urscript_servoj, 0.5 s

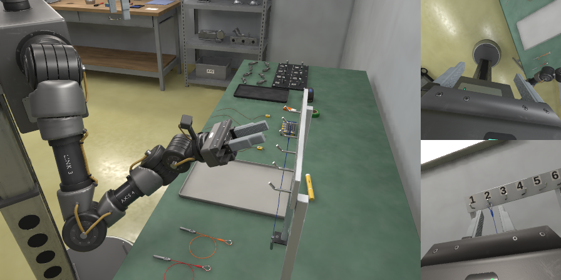R joints -12 21 20 132 42 -15 -2, 384 -608 388, 55 -69 47, -76 -65 -6, 34. L joints 158 3 -105 109 -47 60 -149, 316 -7 530, 0 0 -100, 0 -100 0, 110. Torso joints 844. Camera 3 -1015 735, 45 70 -55, 84 -54 0
servoj([-0.2017, 0.3652, 0.3426, 2.3075, 0.7413, -0.2689, -0.0274]) # right
rq_move(176) # right
servoj([2.7635, 0.0581, -1.8263, 1.9017, -0.8266, 1.0439, -2.5996]) # left
rq_move(0) # left
set_torso([0.844])

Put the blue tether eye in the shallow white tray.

servoj([-0.2229, 0.3933, 0.3378, 2.3367, 0.7434, -0.4243, -0.0705]) # right
servoj([2.7633, 0.0581, -1.8262, 1.9024, -0.8266, 1.0431, -2.5993]) # left
